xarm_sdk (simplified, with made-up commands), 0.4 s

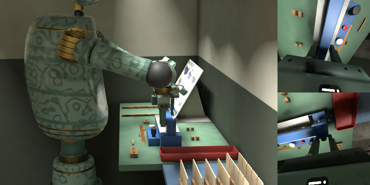R 376 -58 936, -1 0 -100, -1 -100 0, 30. L 410 121 929, 0 0 -100, -100 1 0, 40. Base. Camera 209 -1718 1425, 4 98 -21, 100 -5 -1
right.set_servo_cartesian([375.7, -57.7, 936.2, 179.7, 0.5, -0.5])
right.set_gripper_position(231)
left.set_servo_cartesian([410.2, 121.0, 929.3, -179.9, 0.1, -90.5])
left.set_gripper_position(307)
base.move(0.0, 0.0, 0.0)

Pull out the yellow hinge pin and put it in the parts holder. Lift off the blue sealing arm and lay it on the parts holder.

right.set_servo_cartesian([375.4, -58.4, 935.8, 179.7, 0.4, -0.5])
right.set_gripper_position(0)
left.set_servo_cartesian([410.6, 120.9, 928.9, -179.9, 0.1, -90.5])
left.set_gripper_position(0)
base.move(0.2, 0.1, 0.0)
